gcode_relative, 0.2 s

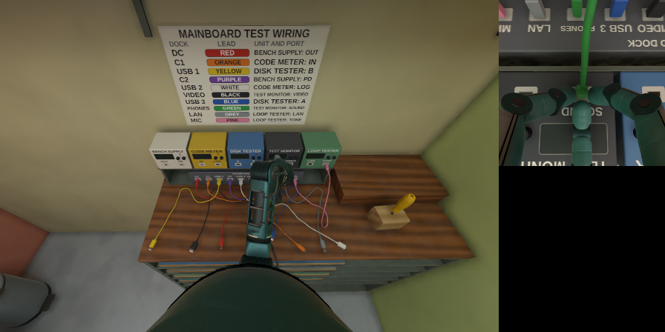R 612 -101 162, 80 1 -59, 29 87 40, 7, tips 0 -16 152, 14 8 151, -3 2 145. Base. Head 0 50. Camera 107 0 763, 64 0 -77, 0 -100 0

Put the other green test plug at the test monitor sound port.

G91 G1 X-6.1 Y0.1 Z-1.1 A0.0 B0.4 C0.0 S6.9
